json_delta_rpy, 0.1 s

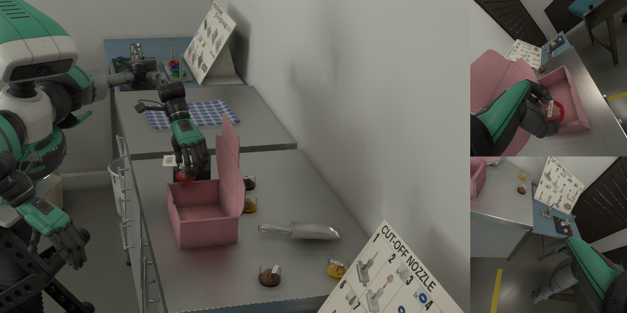R 362 -390 1025, 0 0 -100, 100 0 0, 96, tips 15 -12 123, 21 106 124, 4 106 125, -13 107 122, -28 104 102. L 460 123 1002, 9 -9 -99, -69 71 -13, 48, tips 15 -14 124, 21 -76 125, 4 -77 125, -12 -71 122, -27 -73 109. Base. Camera 1054 -1488 1851, -25 87 -43, 96 29 4

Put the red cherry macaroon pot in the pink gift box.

{"left": {"position": {"x": 8.4, "y": -16.0, "z": -15.3}, "rotation": {"roll": 0.0, "pitch": 0.2, "yaw": -1.0}, "grip": 0.34}}
